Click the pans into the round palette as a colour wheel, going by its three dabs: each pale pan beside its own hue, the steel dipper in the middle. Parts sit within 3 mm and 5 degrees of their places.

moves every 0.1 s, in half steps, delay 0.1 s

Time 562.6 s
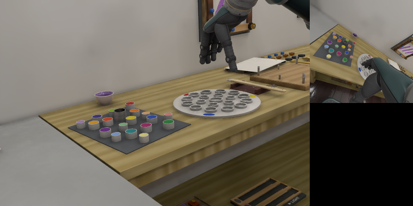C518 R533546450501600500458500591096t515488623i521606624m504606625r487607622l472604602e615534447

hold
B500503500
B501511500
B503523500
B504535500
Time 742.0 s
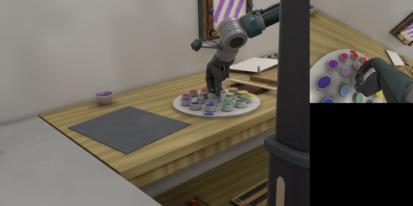C518 R544584522500600499483501599031t515524625i524569626m506569625r490541558l479541553e623502487

R499490497t500499500i500501500m500501500r500499501l500499501
Rt500499500i500501500
Rt500498500i500502500m500502500r500500501
R501496498t500497500i500503500m500503500
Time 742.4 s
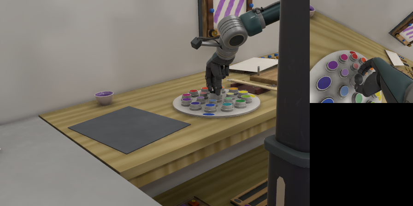C518 R544583522500600500483500599033t515522625i524570626m506570626r490540559l478540554e624501487

R501490498t500494500i500506500m500506500r500500502l500500501
R499474497t500490500i500510500m500511500l500500502
R500460496t500486500i500514500m500514500r500500502
R505438491t500484500i500517500m500517500r500500502
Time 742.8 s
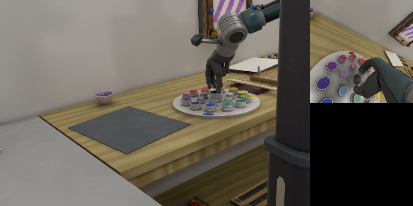C518 R544580522500600500483500599048t515515625i524578626m506579626r490540561l478540555e624501488

R516426484t500483500i500518500m500518500r500500502l501500502
R537426473t500482498i499517499m500518499r500500502e548450498
R555440458t500486498m500514499r500500502e558444488
R567464449t500491498i500508498r500500502l500500502e563446476
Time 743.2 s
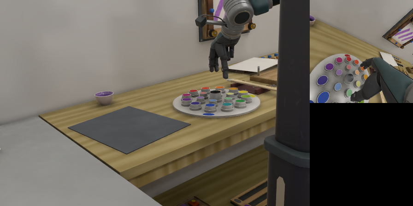C518 R550565518500600500483500599095t515492624i524602625m507603625r490540563l479540557e634491487

R568486447i500504499r500500502
R558498455l500500502
R544502465r500500501
R528502477
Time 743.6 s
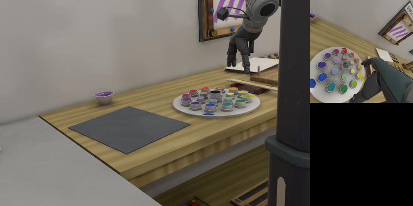C518 R562563510500600500483500599096t515488623i524606624m507606625r490540565l479539559e642485483

R517502482
R511500490
R506500494
hold
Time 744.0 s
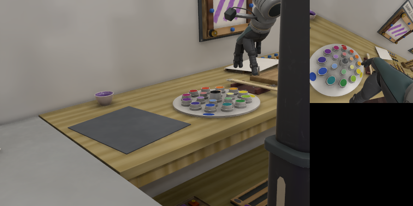C518 R565563507500600500483500599096t515488623i524606624m507606625r490540566l479539559e645481480

hold
hold
hold
hold
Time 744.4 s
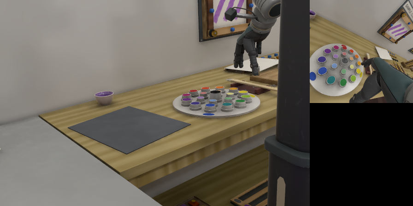C518 R565563507500600499483501599096t515488623i524606624m507606625r490540566l479539559e645481480

hold
hold
hold
hold
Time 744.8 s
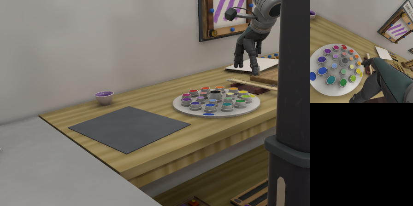C518 R565563507500600499483501599096t515488623i524606624m507606625r490540566l479539559e645482480

done
